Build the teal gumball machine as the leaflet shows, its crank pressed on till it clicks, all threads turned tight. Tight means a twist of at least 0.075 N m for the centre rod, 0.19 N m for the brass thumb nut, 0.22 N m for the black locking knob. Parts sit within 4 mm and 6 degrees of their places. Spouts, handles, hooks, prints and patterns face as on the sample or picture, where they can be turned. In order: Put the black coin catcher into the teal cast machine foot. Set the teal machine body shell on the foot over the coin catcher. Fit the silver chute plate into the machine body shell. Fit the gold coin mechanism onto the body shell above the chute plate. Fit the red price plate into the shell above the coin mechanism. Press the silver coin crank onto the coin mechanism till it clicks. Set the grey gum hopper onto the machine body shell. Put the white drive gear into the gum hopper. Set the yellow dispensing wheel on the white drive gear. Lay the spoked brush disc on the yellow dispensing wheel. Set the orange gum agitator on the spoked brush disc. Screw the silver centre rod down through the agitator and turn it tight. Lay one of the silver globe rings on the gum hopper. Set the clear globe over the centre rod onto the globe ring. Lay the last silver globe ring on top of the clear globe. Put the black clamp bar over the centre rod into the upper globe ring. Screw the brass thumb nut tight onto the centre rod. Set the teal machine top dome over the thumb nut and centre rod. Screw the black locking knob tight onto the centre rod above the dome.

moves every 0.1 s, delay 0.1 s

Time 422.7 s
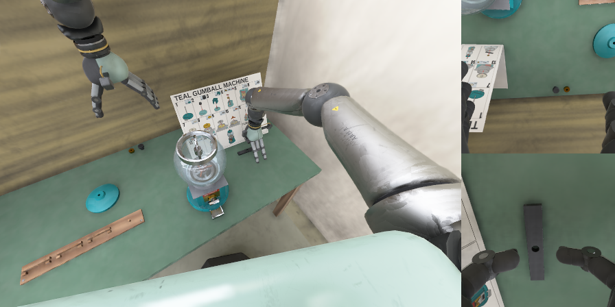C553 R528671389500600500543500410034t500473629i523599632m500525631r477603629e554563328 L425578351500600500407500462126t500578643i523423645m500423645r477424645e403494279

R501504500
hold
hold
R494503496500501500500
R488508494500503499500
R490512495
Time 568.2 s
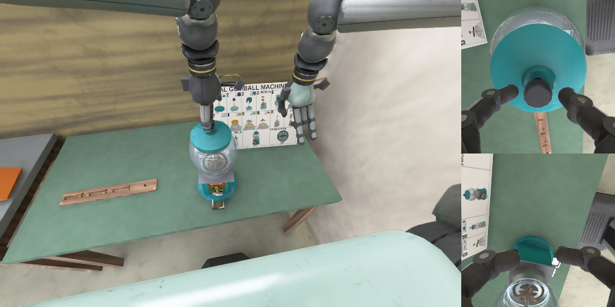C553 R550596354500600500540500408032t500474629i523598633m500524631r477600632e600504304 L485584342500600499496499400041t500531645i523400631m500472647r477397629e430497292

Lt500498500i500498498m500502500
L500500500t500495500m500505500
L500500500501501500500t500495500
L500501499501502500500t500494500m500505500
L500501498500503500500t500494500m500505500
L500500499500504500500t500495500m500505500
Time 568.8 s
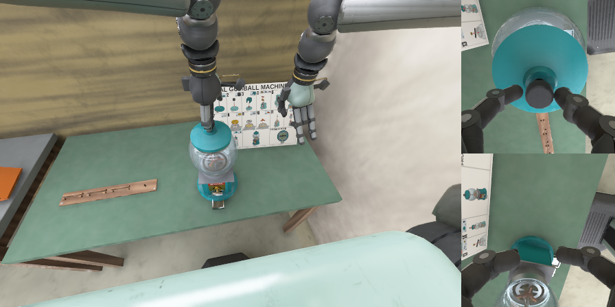C553 R550596354500600500540500408032t500474629i523598633m500524631r477600632e600504304 L485584342500600500493500400029t500525645i523400632m500478647r477397629e430497292

L500500499500507500500t500494500m500505500
L499500499500512500500t500500499m500505500
L499501499500518500500t500496498m500505498
L499501499500529500500t500490497i500500499m500513495r500504504
L499501499500540500500t500484495i500503502m500521491r500506505
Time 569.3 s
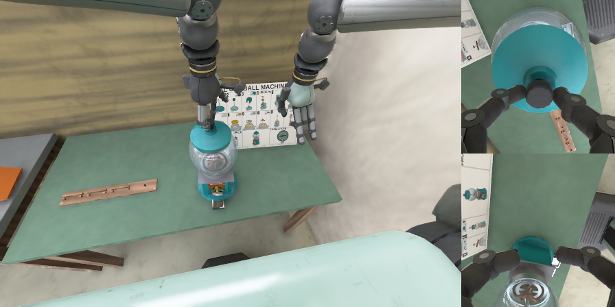C553 R550596354500600500540500408032t500474629i523598633m500524631r477600632e600504304 L485584342500600500462500407025t500523645i523401632m500481647r477398629e431496291

L499500498500544500500t500483494i500506504m500522490r500506505
L499500499500545500500i500505504m500522491r500506505
L499500499500544500500i500503502r500506505
L499500499500545499500i500501501r500507505
L499500499499545499500i500501501
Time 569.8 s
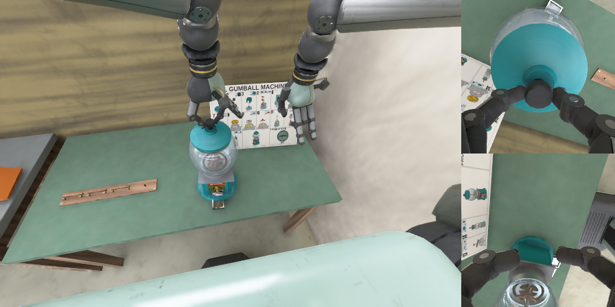C553 R549596354500600500540500408032t500474629i523598633m500524631r477600632e600504304 L485584342500600500406500467023t500522645i523410639m500481646r477407637e433491288

L499500499500545500500i500502501r500504503
L499501500500545500500i500501501r500505503
L499500500500545500500
L499500500500545500500r500502501
L499501500500546500500r500502501
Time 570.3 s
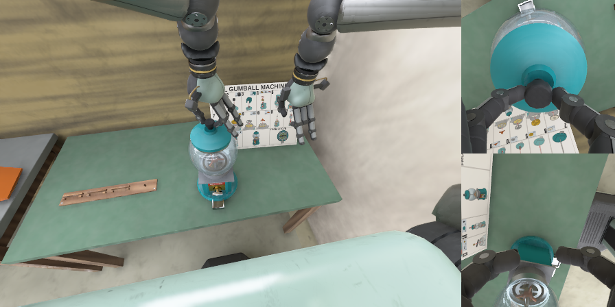C553 R550596354500600500540500408032t500474629i523598633m500524631r477600632e600504304 L485584342500600499414500551023t500521645i523413641m500481646r477414642e437487285

L499501500500544500500i500499499r500503501
L499500500500544499500
L499500500500546499500t500486495r500503502
L499501500500546500500m500523490r500504502
L499501499500545500500
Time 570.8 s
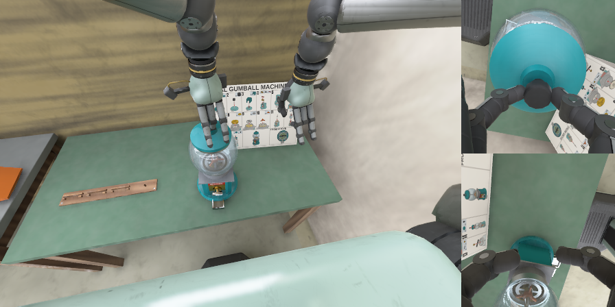C553 R550596354500600500540500408032t500474629i523598633m500524631r477600632e600504304 L485584342500600499482501598023t500521645i523416643m500480647r477418643e441484281

L499501499500545500500r500501500
L499501499500545499500r500501500
L499501499500545499500r500502501
L499501499500545499500
L499501499500545500500
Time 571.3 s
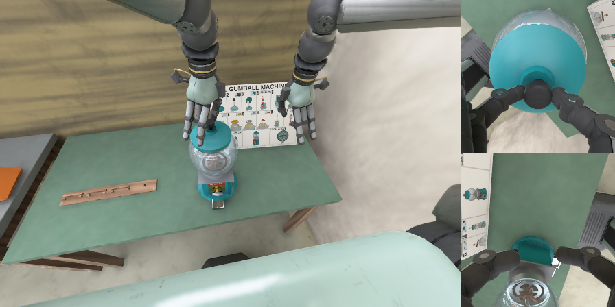C553 R550596354500600500540500408032t500474629i523598633m500524631r477600632e600504304 L485584342500600499564500577023t500521645i523416643m500481646r477421645e446480277

L499501499500545500500
L499501499500545499500
L499501499500545499500
L499501499500545500500
L499501499500545500500
